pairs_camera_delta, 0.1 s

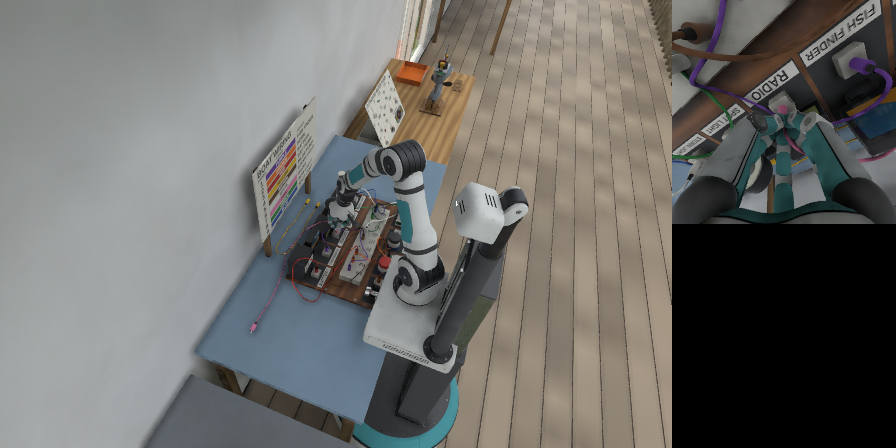R 7 5 1740, -16 62 77, -92 -38 11, 3, tips 0 -8 147, 8 -2 147, 5 8 147, -6 8 147, -9 -3 147. Base. Camera 2196, 4 -65 -76

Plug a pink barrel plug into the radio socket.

position x=+0 y=+2 z=+2 grip=-3 thumb thumb_x=+0 thumb_y=+6 thumb_z=-3 index index_x=-9 index_y=+2 index_z=-5 middle middle_x=-5 middle_y=-8 middle_z=-5 ring ring_x=+6 ring_y=-8 ring_z=-5 little little_x=+9 little_y=+3 little_z=-5 | base forward=+0 left=+0 turn_left=+0.0
